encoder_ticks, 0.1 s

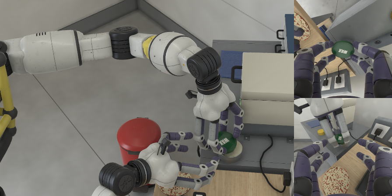R joints 60 18 -56 102 -140 54 -66, 846 132 122, 61 68 -40, 74 -67 0, 113, tips 29 -70 235, 29 69 235, -29 70 234, -29 -70 234. L joints 85 26 -65 71 -107 97 104, 918 250 81, 20 -9 -98, 45 90 1, 70, tips 30 48 233, 29 -47 233, -29 -43 233, -29 44 233. Torso joints 571. Camera 1012 -825 1353, -23 68 -69, 97 22 -10
2732,2256,1411,3214,458,2665,1292,113,29,-70,235,29,69,235,-29,70,234,-29,-70,234,3010,2344,1311,2854,836,3156,3233,70,30,48,233,29,-47,233,-29,-43,233,-29,44,233,571

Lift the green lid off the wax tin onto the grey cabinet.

2775,2270,1421,3238,532,2752,1287,114,29,-69,235,29,69,235,-29,69,234,-29,-70,234,3002,2402,1329,2947,857,3176,3266,55,29,39,231,29,-33,230,-29,-36,231,-29,35,231,572
